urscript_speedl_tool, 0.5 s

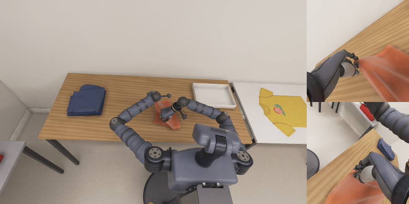R 154 1019 587, 0 100 0, -97 0 -22, 1, tips 14 34 125, 22 50 126, 1 50 126, -13 48 122, -27 49 109. L 70 1022 772, -1 100 2, 16 2 -99, 0, tips 17 -65 113, 22 -79 127, 5 -38 119, -13 -47 122, -28 -49 109. Base. Camera 1152, 5 80 60, 100 -7 0

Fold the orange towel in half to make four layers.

speedl(in_tool([-0.007, 0.036, 0.037, 0.00, 0.00, 0.00]), a=5) # right
rq_move(255) # right
set_thumb([0.000, 0.000, 0.000]) # right
set_index([0.000, 0.000, 0.000]) # right
set_middle([0.000, 0.000, 0.000]) # right
set_ring([0.000, 0.000, 0.000]) # right
set_little([0.000, 0.000, 0.000]) # right
speedl(in_tool([-0.056, 0.008, 0.069, 0.00, 0.00, 0.00]), a=5) # left
rq_move(255) # left
set_thumb([0.000, 0.000, 0.000]) # left
set_index([0.000, 0.000, 0.000]) # left
set_middle([0.000, 0.000, 0.000]) # left
set_ring([0.000, 0.000, 0.000]) # left
set_little([0.000, 0.000, 0.000]) # left
set_base([0.000, 0.000, 0.000])
